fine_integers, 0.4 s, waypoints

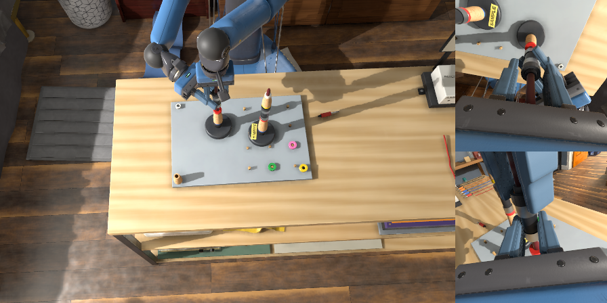R 532 -139 190, 63 76 -17, 77 -64 0, 23. L 532 -139 241, 0 0 -100, 3 -100 0, 38. Base. Camera 1129 -135 1290, -37 2 -93, 5 100 0
53167,-13858,19010,-18682,-8716,-15681,2285,53223,-13862,24146,-31401,-510,-23,3781,0,0,0

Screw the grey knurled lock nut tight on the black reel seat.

53143,-13861,17340,-18685,-8711,-15683,0,51615,-13933,24095,-31393,-510,-1185,3781,6,1,2
